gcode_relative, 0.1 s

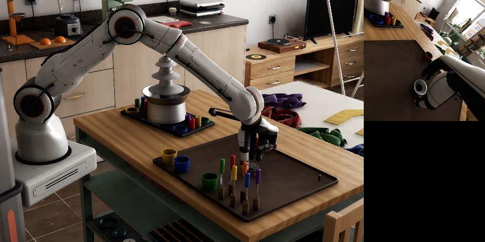R 519 -488 924, 2 1 -100, 99 11 2, 70, tips 21 21 177, 34 112 178, 9 112 178, -14 57 93, -30 56 84. Base. Camera -938 -1165 1703, 78 51 -37, 55 -84 0

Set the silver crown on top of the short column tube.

G91 G1 X0.1 Y0.0 Z-5.4 A0.0 B0.0 C0.0 S70.0
